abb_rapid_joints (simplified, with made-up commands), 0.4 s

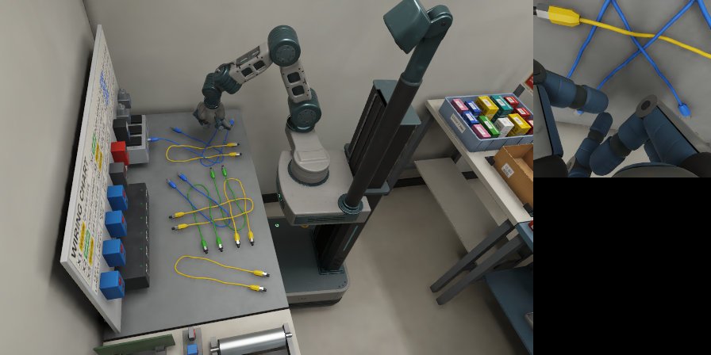R joints 85 -83 16 120 20 37 11, 422 -275 893, 7 -28 -96, 89 -41 19, 43, tips 0 -31 128, -24 0 98, 0 31 157, -30 0 157. Torso joints 570. Base. Camera 414 835 1916, -15 -62 -77, -99 12 10
MoveAbsJ [84.5,-82.8,16.4,120.1,20.5,36.9,11.1], v10, fine, tool0;
g_MoveTo 42.8;
Set_thumb [0.0,-31.2,127.9];
Set_index [-23.5,0.0,98.2];
Set_middle [0.0,30.6,157.1];
Set_ring [-30.4,0.0,157.5];
Set_torso [569.8];
Set_base [0.0,0.0,0.0];

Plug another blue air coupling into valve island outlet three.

MoveAbsJ [88.6,-87.0,17.6,124.3,29.7,38.8,34.8], v200, fine, tool0;
Set_thumb [0.0,-31.3,128.0];
Set_index [-23.4,0.0,98.4];
Set_middle [0.0,30.5,157.2];
Set_ring [-30.4,0.0,156.7];
Set_torso [571.0];
Set_base [0.2,0.0,0.0];
